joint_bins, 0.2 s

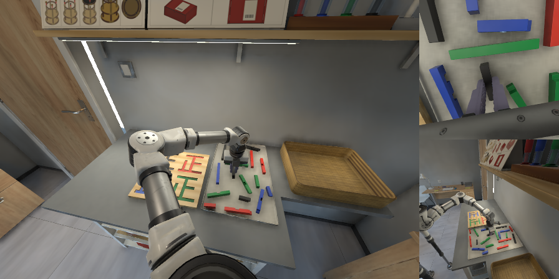R joints -39 101 103 103 82 75 -59, 737 -95 25, 1 0 -100, -4 -100 0, 13. Torso joints 615. Base. Head 3 38. Camera 256 5 599, 79 4 -62, 5 -100 0

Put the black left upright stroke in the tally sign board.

126 131 124 128 124 131 130 0 128 128 128 128 128 128
